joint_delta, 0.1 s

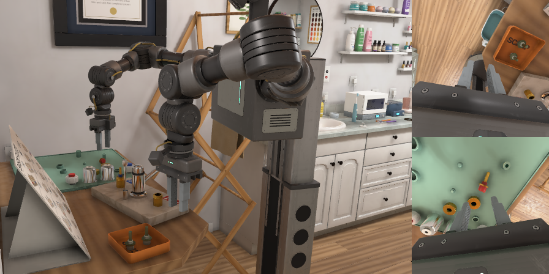R joints 99 55 -116 97 -71 3 -6, 497 -438 92, 0 0 -100, -68 -73 0, 43. L joints 118 53 -128 128 -68 4 6, 409 359 161, 0 0 -100, 43 -90 0, 28. Torso joints 784. Base. Camera 663 1221 550, -34 -91 -24, -94 34 3

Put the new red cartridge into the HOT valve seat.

R483506509478503496570503 L500500500500500500500501 B500500500
